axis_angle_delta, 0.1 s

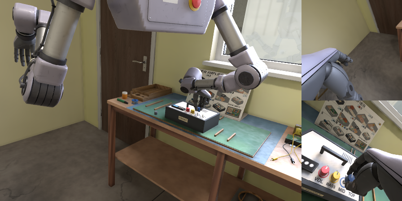R 190 -450 129, 1 0 -100, 8 -100 1, 13, tips 15 31 124, 22 60 125, 5 59 125, -12 43 55, -28 40 50. L 440 320 353, 0 0 -100, -100 0 0, 96, tips 15 12 123, 26 -105 124, 5 -106 125, -16 -106 122, -40 -102 103. Base. Camera -558 410 536, 77 -55 -32, -56 -83 7

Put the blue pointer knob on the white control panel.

right position: 0.0 0.0 -0.1; rotation: -0.05 -0.09 -0.99 0.2; gripper: 0.0; thumb: 0.2 1.3 -0.3; index: -0.1 -0.8 -0.3; middle: 0.0 -0.6 -0.2; ring: 0.0 0.0 0.0; little: 0.0 0.0 0.0
left position: 0.0 0.0 0.0; thumb: 0.0 0.0 0.0; index: 0.0 0.0 0.0; middle: 0.0 0.0 0.0
base: 0.0 0.0 0.0
